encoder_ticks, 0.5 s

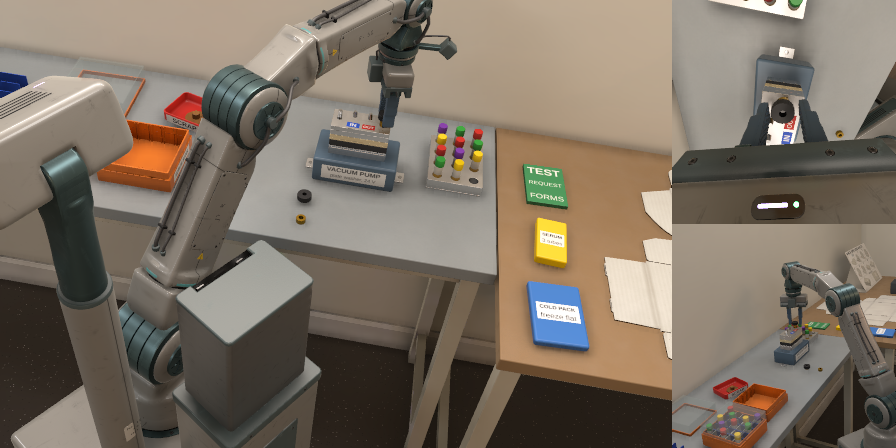R joints 82 27 -10 62 4 92 41, 80 -554 149, 0 1 -100, -75 67 1, 34. Torso joints 307. Base. Camera -530 353 931, 43 -56 -70, -73 -67 9
2981,2359,1935,2750,2098,3091,2515,34,307,0,0,2048

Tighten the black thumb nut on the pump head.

3053,2354,2059,2753,2039,3087,1769,34,307,0,0,2048
